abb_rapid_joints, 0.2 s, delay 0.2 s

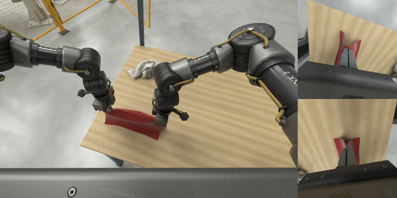R joints 82 6 -113 108 -70 -15 115, 392 -60 115, 0 0 -100, -97 24 0, 2. L joints 86 26 -116 106 -64 -11 65, 456 193 118, 0 0 -100, 97 -24 0, 2. Torso joints 865. Base. Head 0 58. Camera 119 0 746, 53 0 -85, 0 -100 0
T_ROB_R: MoveAbsJ [81.7,6.0,-112.9,108.2,-69.9,-15.3,115.3], vmax, fine, tool0;
T_ROB_R: g_MoveTo 2.0;
T_ROB_L: MoveAbsJ [85.5,25.6,-116.2,106.1,-63.5,-11.3,64.6], vmax, fine, tool0;
T_ROB_L: g_MoveTo 1.6;
Set_torso [865.2];
Set_base [0.0,0.0,0.0];
Set_head [-0.1,58.0];

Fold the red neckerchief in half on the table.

T_ROB_R: MoveAbsJ [87.9,8.0,-112.2,113.2,-70.0,-10.6,114.3], vmax, fine, tool0;
T_ROB_R: g_MoveTo 0.0;
T_ROB_L: MoveAbsJ [89.7,25.4,-113.7,112.2,-67.9,-9.1,74.6], vmax, fine, tool0;
T_ROB_L: g_MoveTo 0.0;
